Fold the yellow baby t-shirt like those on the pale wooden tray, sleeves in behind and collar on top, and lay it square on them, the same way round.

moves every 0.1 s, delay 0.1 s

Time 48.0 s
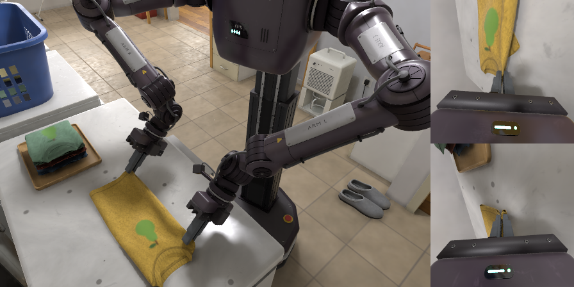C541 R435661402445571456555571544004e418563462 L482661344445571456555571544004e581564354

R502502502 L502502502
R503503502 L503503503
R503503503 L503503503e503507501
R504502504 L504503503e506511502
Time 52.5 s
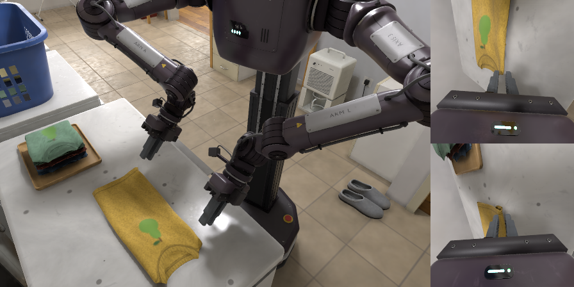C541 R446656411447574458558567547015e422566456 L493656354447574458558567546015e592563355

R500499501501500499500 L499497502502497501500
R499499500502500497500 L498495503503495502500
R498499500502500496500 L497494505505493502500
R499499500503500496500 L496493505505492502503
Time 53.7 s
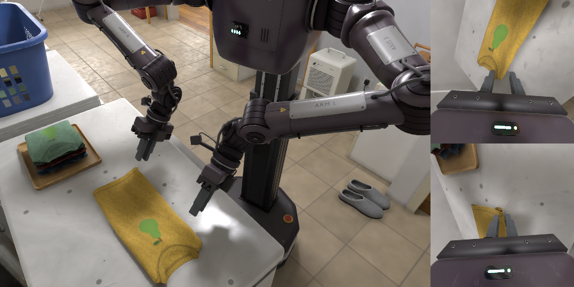C541 R443656410460586468566551555015e416558467 L487650358452578459530558576033e587567355

R498499498504500494500 L492496506508488504500
R497499498504500494500 L491496507508488504504
R497499499505500494500 L491498507509488504500
R497499499505500494500 L491499507509487505504
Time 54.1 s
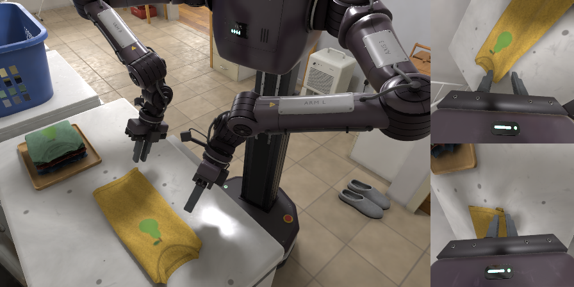C541 R442655408469592475571540558015e414556471 L483648362455580461510548587041e581572356

R497499498505499494500 L490500508508487504500e483508502
R497499498505499494500 L489500508508487504503e480506503
R497499498504500494500 L488500508508486504500
R498500498504500495500 L488501508509486504504
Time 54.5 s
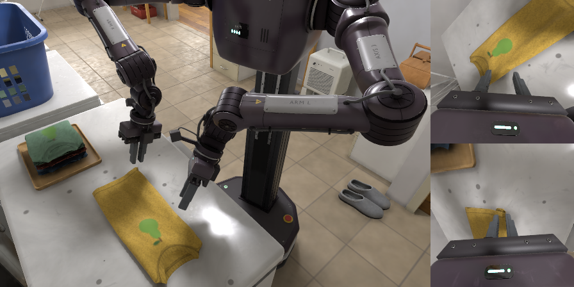C541 R440655407477595481573530561015e414556472 L479648364457582462491538592048e576574356

R498501498504500495500 L488502509508487503500
R498503497504500496500 L488502508508487503503
R497505498503500496500 L488502508508487504500
R498506498503500496500e501499494 L489503508508487504503
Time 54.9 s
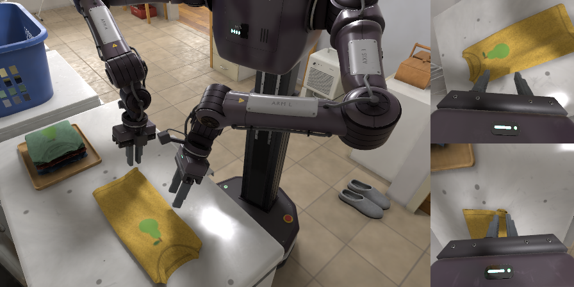C541 R439656406484598487575521562015e414556471 L473649367460585465470525592055e568579359

R499506499e502501494 L490503507507487503500
R501505499501500499500e501502495 L491503506507488503500
R501506501 L493503505507489503500
R500505500 L494503504506490503500
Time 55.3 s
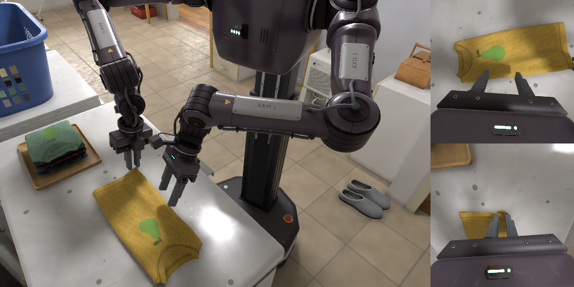C541 R438659405488599490576515563015e415556470 L468651370463587467452512587058e562583362

R501505500 L495504504504492502500
R501505500500500500500 L496504503503494502505
R501505500 L497505503503495502500
R501505500501500500500 L498506503502495501500
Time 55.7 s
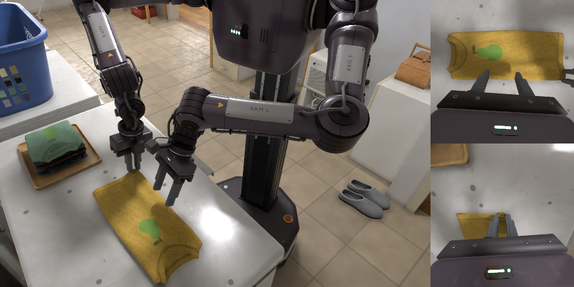C541 R438662405489599490576515563015e415557469 L465653372464588469441504580058e560586364

R501505501 L498505502502496501497
R501504501 L498504501502497501500
L500502501501498501500
L501500501500499501507
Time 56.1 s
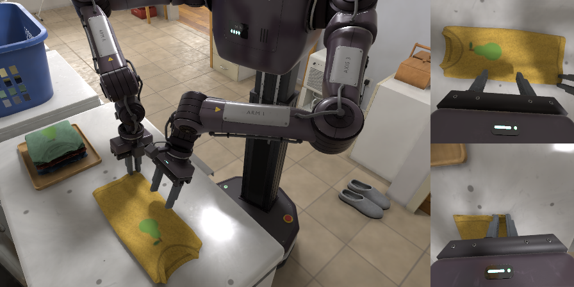C541 R437664405489599491576514563015e415559468 L463656372465588469435501576063e558588365

L502500501500500500500
hold
L501499501
hold
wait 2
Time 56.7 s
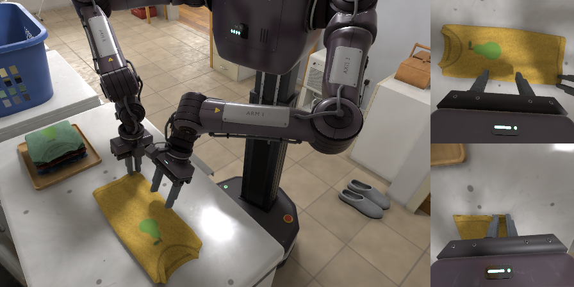C541 R437664405489599491576514563015e415559468 L463656373465588469435500576060e558588365

hold
hold
L502499500
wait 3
R501501501
L501499500
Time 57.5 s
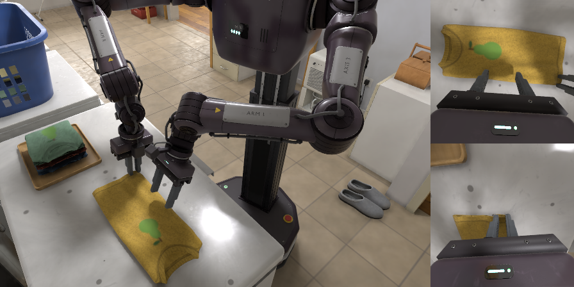C541 R437664405489599491576514563015e415559468 L464656373465588469435500576060e558588365

R501501501
R501500500
R501496500500499500500
R501492500500497500500
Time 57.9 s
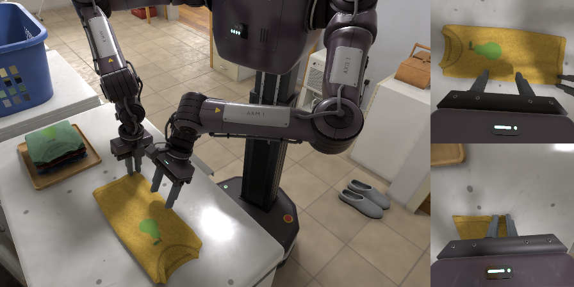C541 R437664405489599491576514564015e415559468 L464656372465588469435500576060e558588365

R500489500500496500500
R500489500501496500500
R501489500501496500500
R501488499500496501505
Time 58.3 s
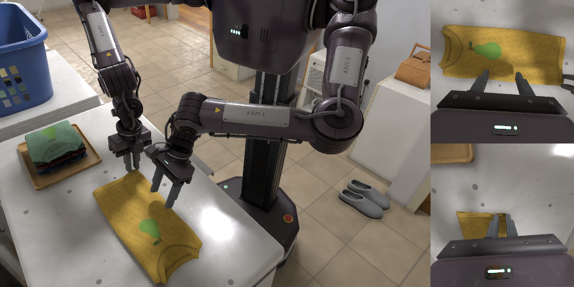C541 R437660405490599491572514568015e415556469 L464656372465588469435500576060e558588365

R499489499500494501500
R499490498501493501508
R498490495501490502500
R496491491501486502514
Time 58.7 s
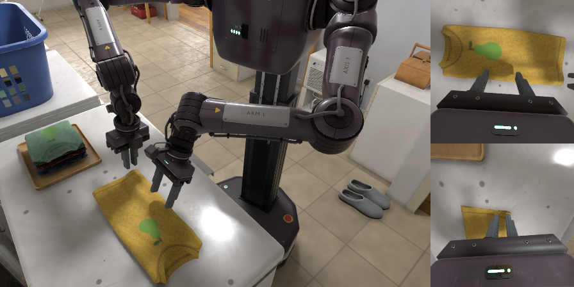C541 R436656404489599491565514574017e415555470 L463656372465588469435500576060e558588365

R494492488502485502500
R492491485501484502506e505491486
R491491482501484503500
R490493480501484503507
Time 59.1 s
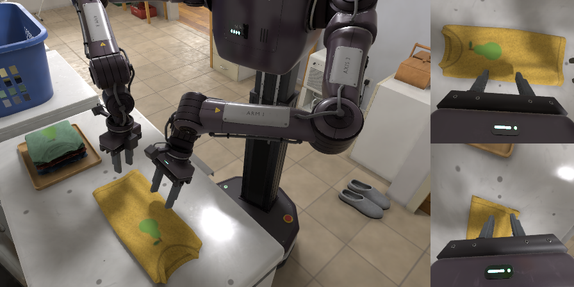C541 R433653398488599490545514588035e416551467 L463656372465588469435500576060e558588365

R489494480501483503500
R489495480502483503505
R491496480502483503500
R493498480501483502504
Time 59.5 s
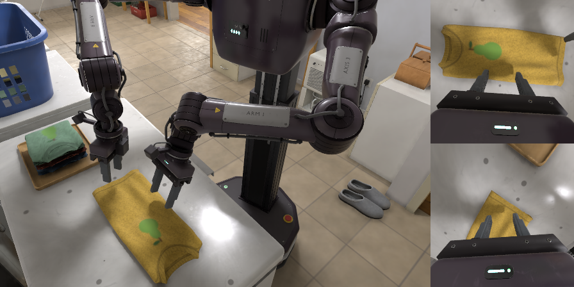C541 R427650387486599489517513598047e419548459 L464656372465588469435500576060e558588365

R497499479501483502500
R502499477502483503503
R506499475502482503500
R508500474502483503504
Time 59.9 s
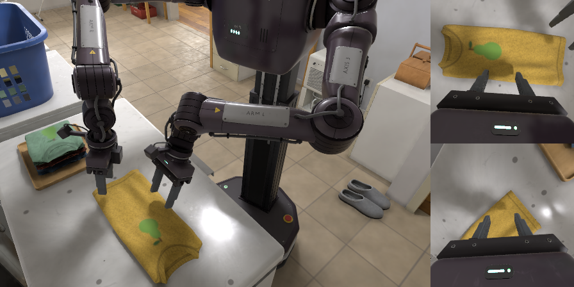C541 R427650379486598489494511599054e423548453 L463656372465588469435500576060e558588365

R511500474502484503500
R512500476502484503500
R512500479501484502500
R512500482501485502500
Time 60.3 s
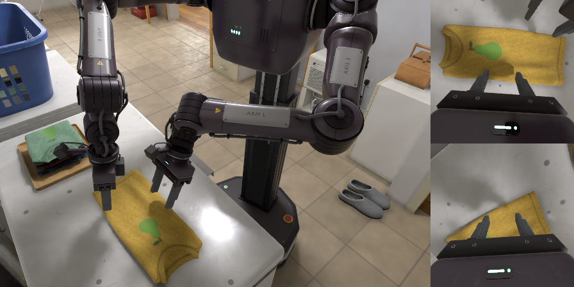C541 R431651367485598488469507595058e430549442 L464656372465588469435500576060e558588365

R511502485501487502500e519500482
R511503486501488502505e519502483 Le499497499
R510503487501490502500
R511505488501491502500
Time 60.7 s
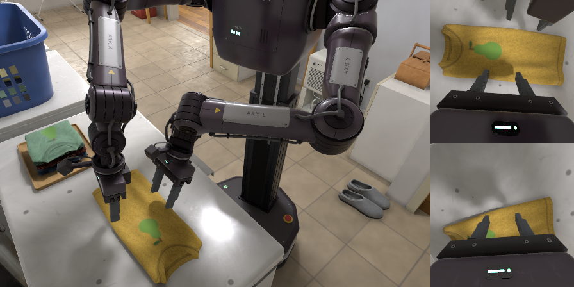C541 R436652359485598487449503586058e439549434 L464656372464588469435500576060e558587365

R511507490501491502500
R510507492501491502505
R509506493500492502500
R509505494500493501500
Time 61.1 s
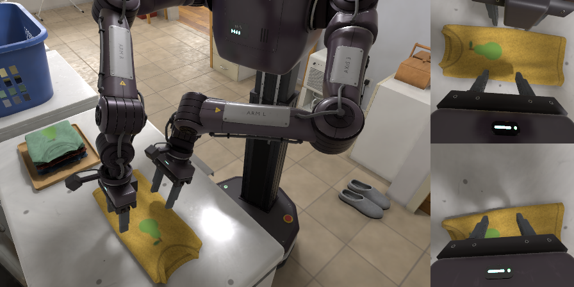C541 R439655355484598487439500579063e444551430 L464656372465588469435500576060e558587365

hold
hold
R500499502500500500503
hold
R501499501
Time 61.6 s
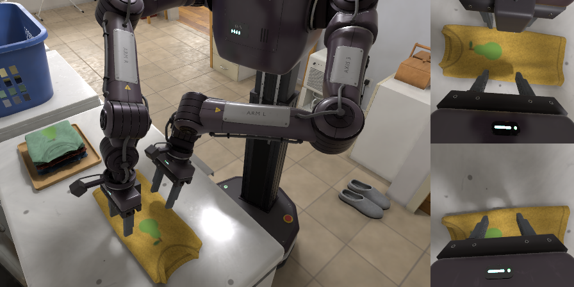C541 R441657354484598487435500576063e446552429 L464656372465588469435500576060e558587365

hold
R501499502500500500503
R500499502500500500494
hold
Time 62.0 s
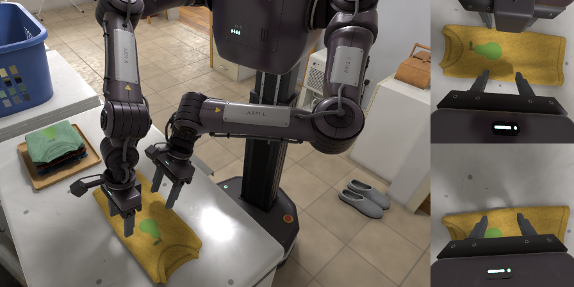C541 R441657354484598487435500576066e446552429 L464656372465588469435500576060e558587365

hold
hold
R501503501 L501503502
R501507500 L501506502
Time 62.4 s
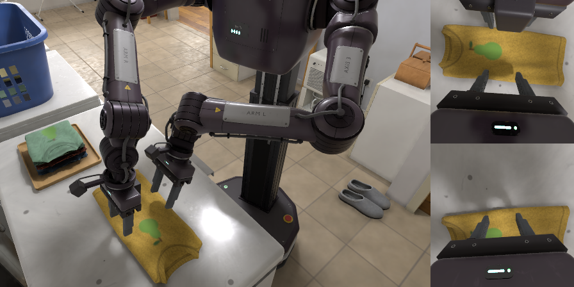C541 R441657354484598487435500576060e446553429 L464656372465588469435500576060e558588365

R500509501 L501509502
R500509501 L501510501
R500509502 L501509501
R501508502 L500508501
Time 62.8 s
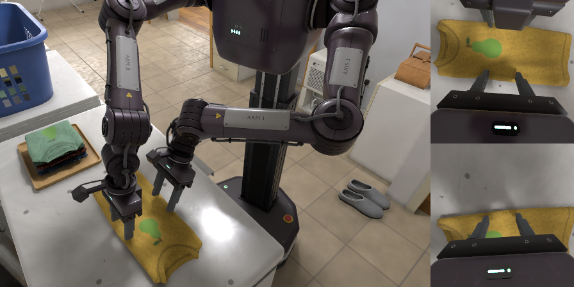C541 R441662353484598487435500576060e447556428 L464661373465588469435500576060e559589365

R501507501e504512499 L500507501
R501505501e503513498 L501505501
R500504502 L501503501
R500503502 L500503501
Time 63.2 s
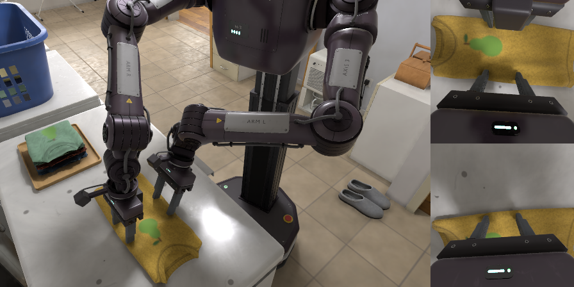C541 R441664353484598487435500576060e447559428 L464663373465588469435500576060e559590366

R500502502 L500502501
L501501501
L501501501
R500500501
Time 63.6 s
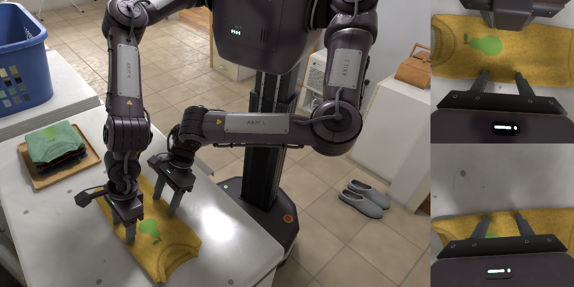C541 R441665353484598487435500576060e447560428 L464664373465588469435500576060e559590366

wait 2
R501501502 L500501501
R500502502500500500496 L500502501500500500495
R500502502
hold
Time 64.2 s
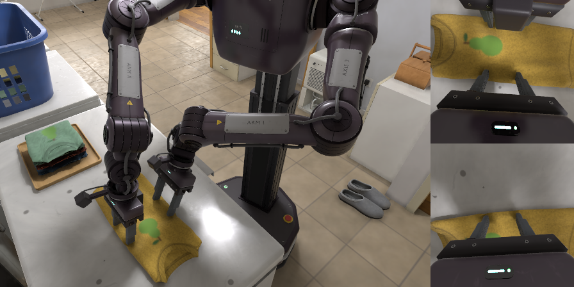C541 R441665353484598486435500576060e448560428 L464664373464588469435500576060e559590366

hold
hold
hold
R501502501500500500495 L501501501500500500496
hold
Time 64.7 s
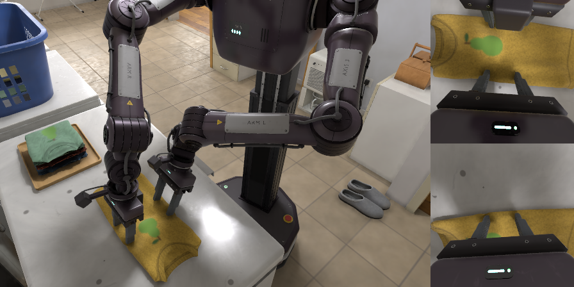C541 R441665353484598486435500576051e448560428 L464665373464588469435500576051e559590366

R500502502
R500502502500500500497 L501501501501500500496
R500502502500500500497
hold
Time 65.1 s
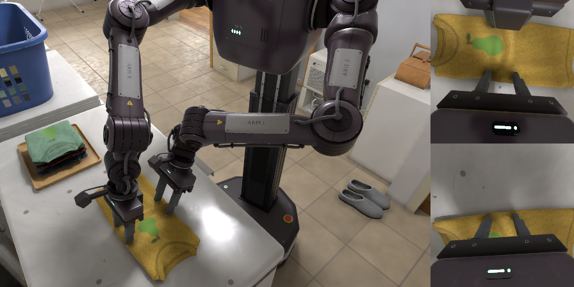C541 R441665353484598486435500576048e448560428 L464665373464588469435500576047e559590366

R501502502500500500495 L500501501500500500496
hold
hold
hold
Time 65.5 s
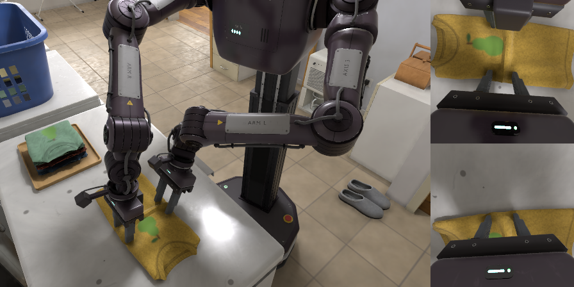C541 R441665353484598486435500576044e448560428 L464665373464588469435500576043e559590366

hold
hold
R500502502500500500496 L501501501500500499496
hold
L500501501500500500500
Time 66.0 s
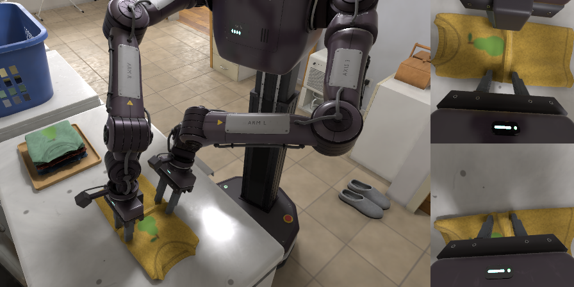C541 R441665353484598486435500576040e448560428 L464665373464588469435500576043e559590366

hold
hold
hold
R500502502500500500496 L501501501500500500496
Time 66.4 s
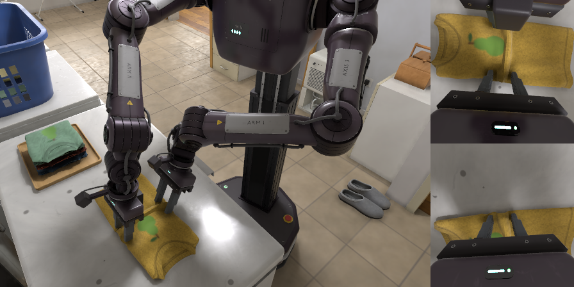C541 R441665353484598486435500576040e448560428 L464665373464588469435500576040e559590366

hold
R500502502500500500496
hold
hold
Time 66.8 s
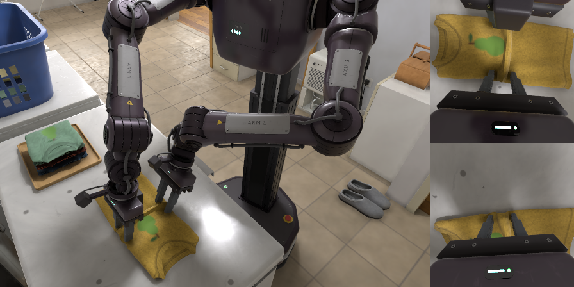C541 R441665353484598486435500576036e448560428 L464665373464588469435500576036e559590366

hold
R501502501500500500495 L501501500500500500495
hold
hold
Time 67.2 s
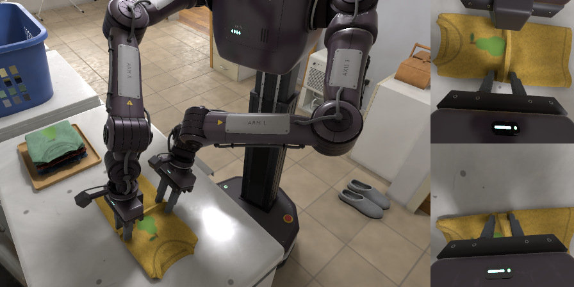C541 R441665353484598486435500576031e448560428 L464665373464588469435500576036e559590366

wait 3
R500502502500500500504
hold
L501501501500500499504
hold
R501502502500500500497
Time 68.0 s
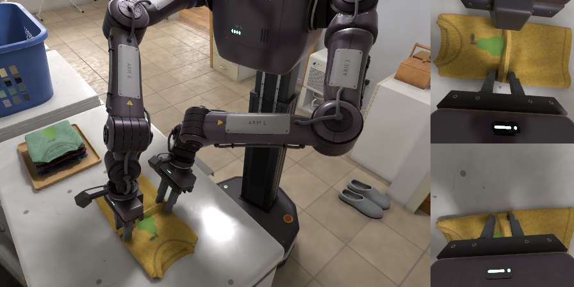C541 R441665353484598486435500576035e448560428 L464665373464588469435500576031e559590366

hold
L500501501500500500497
hold
L501501501500500500497
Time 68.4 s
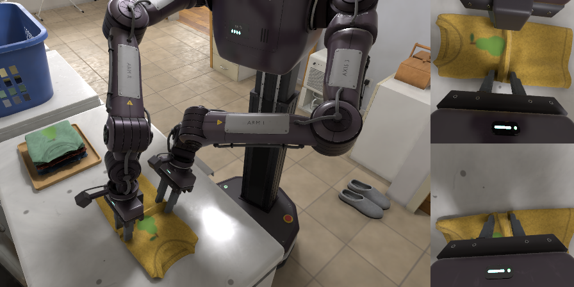C541 R441665353484598486435500576032e448560428 L464665373464588469435500576035e559590366

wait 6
R500502502500500500495 L500501500500500500495
hold
hold
L501501501
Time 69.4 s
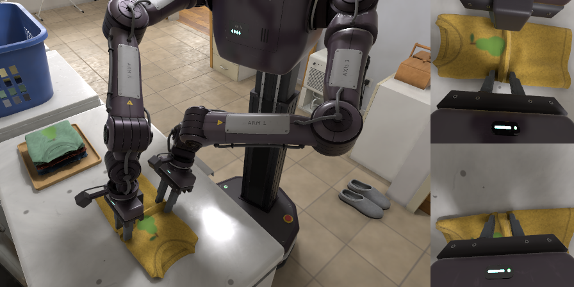C541 R441665353484598486435500576031e448560428 L464665373464588469435500576027e559590366

hold
hold
R500502502500500500496 L501501500500501499496
hold
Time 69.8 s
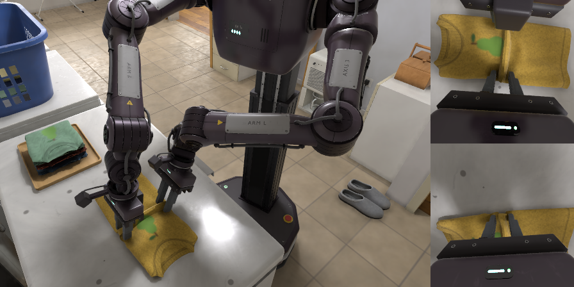C541 R441665353484598486435500576024e448560428 L464665373464588469435500576024e559591366

hold
hold
R501502501500500500496 L501501501500500500496
hold
hold
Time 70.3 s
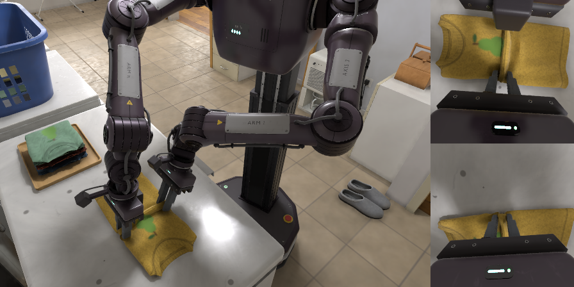C541 R441665353484598486435500576020e448560428 L464665373464588469435500576020e559590366

R500502502
R500502502500500500495 L501501501500500500495
hold
hold
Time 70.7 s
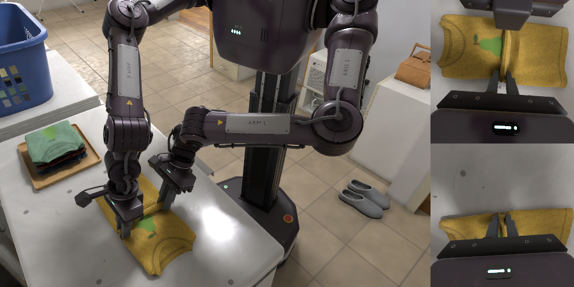C541 R441665353484598486435500576016e447560428 L464664373464588469435500576015e560590366

hold
R501502502500500500495 L501501500500500499496
hold
R500502502
hold
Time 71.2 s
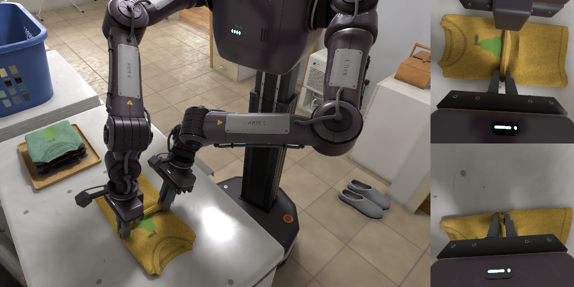C541 R441665353484598486435500576012e447560428 L464665373464588469435500576012e559590366

R500502502501500500497 L500501501500500500497
R500501502501500500497 L500501501500500500497
hold
hold
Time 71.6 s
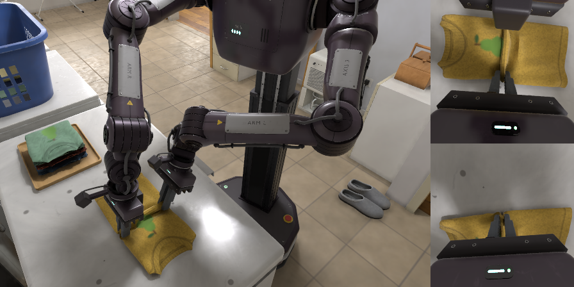C541 R441665353484598487435500576010e448560428 L464665373464588469435500576009e559590366

R501502502500500500496 L501501501501500500497
hold
hold
R500502502
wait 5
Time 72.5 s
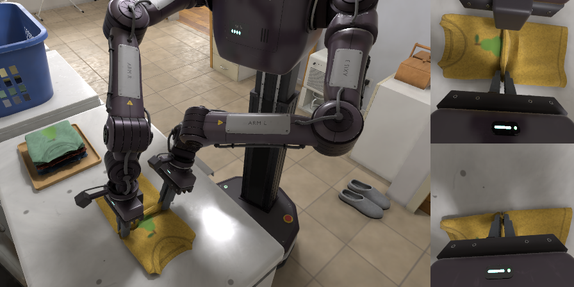C541 R441665353484598487435500576008e448560428 L464664373464588470435499576008e560590366

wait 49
R500497502 L501496500
R501493502 L501492500
R500490501 L500489500e496494498
R500488502 L500487501
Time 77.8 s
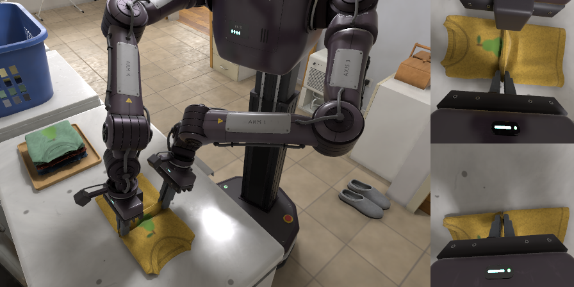C541 R441663353484598487435500576007e447559428 L464663372464588470435500576007e560590366

R501485502 L500485502
R501484502 L501485502
R501484502 L501485501
R500483501 L500484500
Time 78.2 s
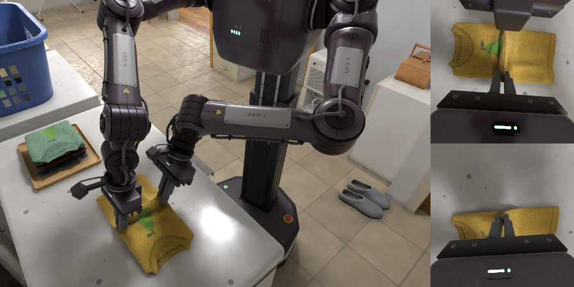C541 R441657354484598487435500576007e446555429 L464656373464588470435499576007e559588365

R501483501 L500483501
R500483501 L500482501
R501482501 L501482501
R501481502 L501481501
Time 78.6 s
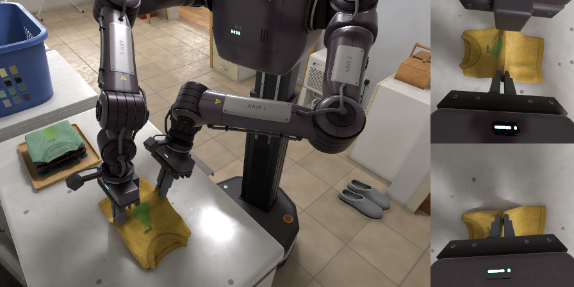C541 R441650353484598487435500576007e444551430 L464649372464588470435499576007e558586364

R500481502 L501481502
R500482501 L500481501e492484496
R500482501 L500482501499500499500e491478494
R501482501499500500500 L501482501e492476494
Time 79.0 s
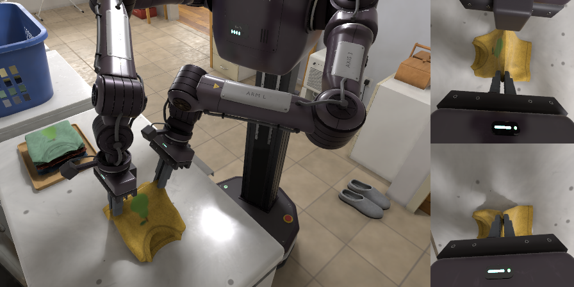C541 R441642353484598487435500576007e443546431 L464641373464588470435500576007e556582363

R501482502 L501482501e493475495
R500482502 L501482500499499499500e494477495
R501482501499500499500 L501482501e493477497
R501483501 L500483501499500499500e494477497
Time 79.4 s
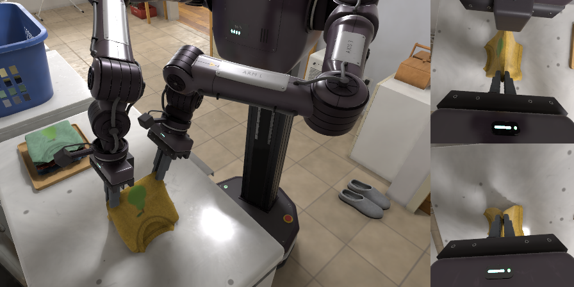C541 R441634353484598486435501576007e442541433 L464634372465588468435501576007e553571360

R500483501499500499500 L500484501e494477499
R500485501499500499500 L500485501499500499500e494476499
R501486501498500499500 L501485500498500498500e494479499
R501486501498500498500 L501486500e495485501
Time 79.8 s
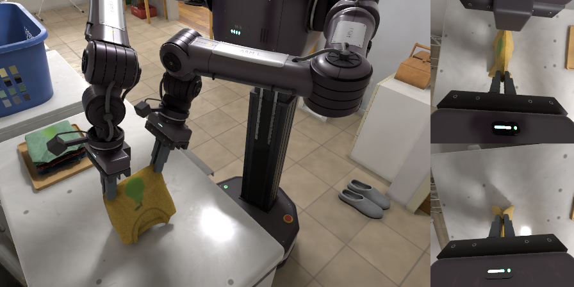C541 R441627353486598484435504576007e440537435 L464626372467588467435504576007e550559360

R500487501 L501487501499500499500e496484500
R501489501499500499500 L500488501499500499500e496485503
R501490500 L500489501499500499500e495488502
R501491500499500499500 L501491501499500499500e496488502
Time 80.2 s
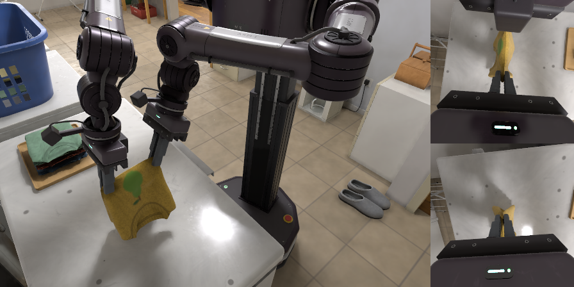C541 R441622353488598482435506576007e439535437 L463621372468588466435506576007e548553360

R501495501
L501498501
hold
R501499501
